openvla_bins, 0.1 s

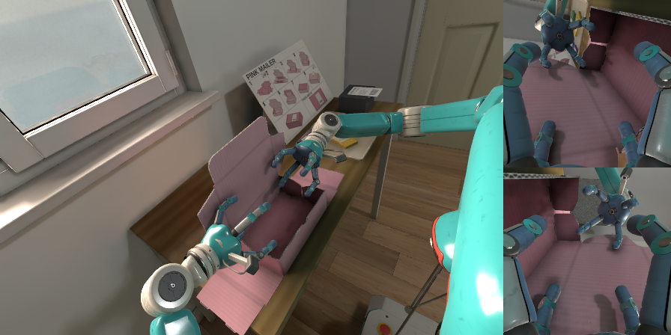R 103 29 620, -56 69 -46, -75 -66 -8, 99, tips 0 -56 123, 56 0 123, 0 56 123, -53 0 124. L 1 118 526, 62 -34 70, 66 71 -24, 112, tips 0 63 123, 62 0 123, 0 -62 123, -63 0 123. Base. Camera 1273, -20 -76 -61

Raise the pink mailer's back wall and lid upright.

128 129 128 128 128 128 211 128 128 128 128 128 128 128 128 128 127 128 129 128 128 128 128 128 128 227 128 128 128 128 128 128 128 128 128 128 128 128 128 128 128
